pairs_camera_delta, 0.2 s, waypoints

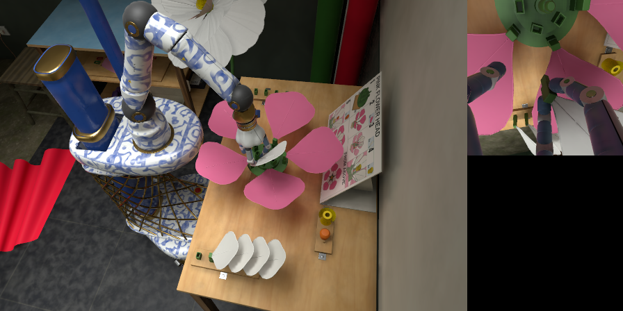R 75 8 1153, 23 67 71, 67 42 -61, 44, tips 0 -60 146, 13 7 148, -14 7 147. Base. Camera 1933, -11 -56 -82

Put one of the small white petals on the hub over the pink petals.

position x=+32 y=-23 z=+30 rotation rx=+0.5 ry=+2.4 rz=+2.0 grip=-15 thumb thumb_x=+0 thumb_y=+1 thumb_z=+0 index index_x=-11 index_y=-2 index_z=-5 middle middle_x=+11 middle_y=-1 middle_z=-5 | base forward=+0 left=+0 turn_left=+0.0
